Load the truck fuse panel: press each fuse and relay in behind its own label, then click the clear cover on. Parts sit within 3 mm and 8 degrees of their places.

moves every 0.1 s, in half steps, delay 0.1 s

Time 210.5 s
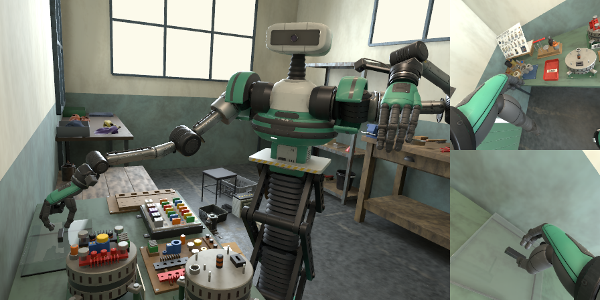C513 R376618468497600499409497460026t515526624i523568625m506567625r490540566l479539560e462557534 L589526419501600500549499587096t515512623i521394624m504394625r487393622l472396602e673506475

R503522500
R501522499
R501522501
R500512500
hold
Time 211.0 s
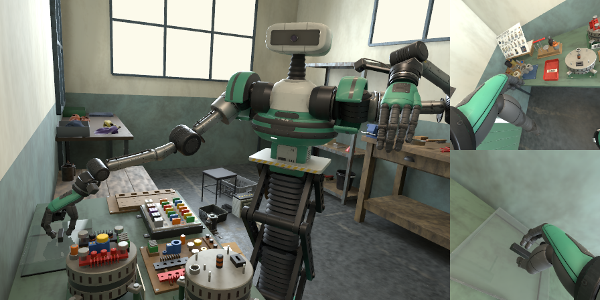C513 R377624469497600500409498459026t515526624i523568625m506567625r490540566l479539560e462556533 L589526419501600500549499587096t515512623i521394624m504394625r487393622l472396602e673506475

hold
Rt500503500i500498500m500497500
Rt500505500i500496500m500495500
Rm500495500
Rt500504500i500496500m500494500
Rt500503500i500496500m500494500
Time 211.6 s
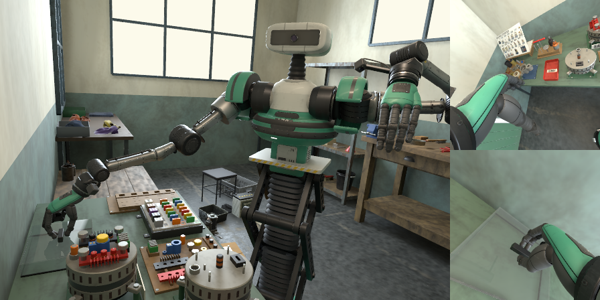C513 R376624468497600500409498459017t515531624i523564625m506562626r490540566l479539560e462556533 L589526419501600500549499587096t515512623i521394624m504394625r487393622l472396602e673506475

Rt500503500i500496500m500494499
Rt500503500i500496500m500500499
Rt500499500i500496500
Ri500496500
Rt500506498i500498499m500495499
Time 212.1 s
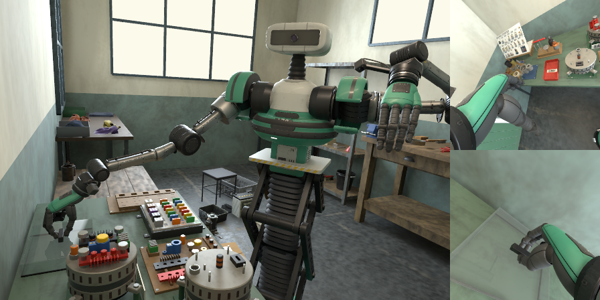C513 R376624468497600500409497459013t515532624i524559626m506560625r490540566l479539560e462555533 L589526419501600500549499587096t515512623i521394624m504394625r487393622l472396602e673506475

Rt502519494i499493497m499490497r500500498l500501498
Rt503530488i498488495m499486494r500500497l501500497
R500498500t504530487i498487495m499486493
R500482500m499485493r500500497l501500497
R500464500t503529487i497486494r500500497
